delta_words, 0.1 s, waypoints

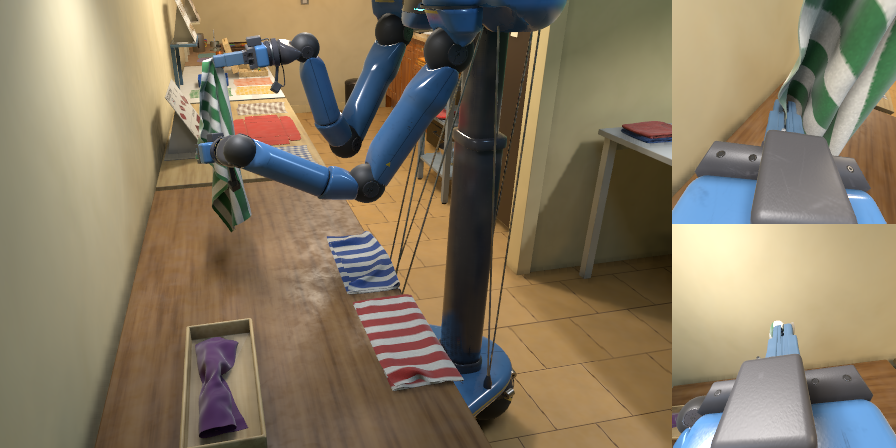R -301 218 1457, -97 10 -20, -20 0 98, 2. L -357 441 1410, -58 25 78, 81 7 58, 6. Base. Camera 1540, -1 42 91, 100 2 0

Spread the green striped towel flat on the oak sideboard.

R left 5 down 2 away 23 tipaway 0 close 1 L right 27 up 35 near 40 tipnear 9 ccw 8 tipleft 9 close 6 B500500500
